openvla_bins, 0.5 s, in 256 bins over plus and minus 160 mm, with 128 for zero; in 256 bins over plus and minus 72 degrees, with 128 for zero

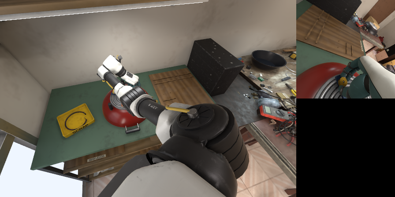R -97 -76 834, -1 63 78, 100 7 -4, 17, tips 14 30 124, 23 63 126, 6 61 125, -10 43 56, -22 42 51. Base. Head -51 51. Camera 732, 0 -63 -78

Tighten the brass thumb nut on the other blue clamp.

128 126 126 128 79 67 73 128 121 129 128 134 128 128 134 128 128 128 129 128 128 128 128 128 128 128 128
